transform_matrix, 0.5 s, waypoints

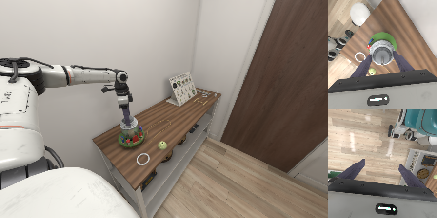R 295 -304 376, 0 0 -100, 0 100 0, 128. L 406 565 183, 0 0 -100, 57 82 0, 81. Base. Head 40 32. Camera 139 58 587, 65 55 -53, 64 -77 0
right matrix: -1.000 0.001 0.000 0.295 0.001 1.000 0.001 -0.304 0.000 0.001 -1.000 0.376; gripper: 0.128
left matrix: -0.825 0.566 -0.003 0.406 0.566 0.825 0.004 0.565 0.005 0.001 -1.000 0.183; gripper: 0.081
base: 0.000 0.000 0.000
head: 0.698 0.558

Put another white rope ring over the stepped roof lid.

right matrix: -1.000 0.001 0.000 0.294 0.001 1.000 0.001 -0.304 0.000 0.001 -1.000 0.376
left matrix: -0.819 0.573 0.002 0.406 0.573 0.819 0.001 0.565 -0.001 0.001 -1.000 0.183; gripper: 0.096
head: 0.697 0.559
